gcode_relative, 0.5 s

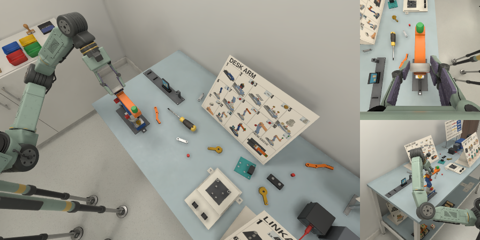R 589 -307 265, -30 -48 -82, -84 54 -1, 47. Base. Camera 219 -723 795, 47 19 -86, 29 -96 -5

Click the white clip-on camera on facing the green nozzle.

G91 G1 X-0.3 Y-0.3 Z2.4 A0.0 B0.0 C0.0 S37.7
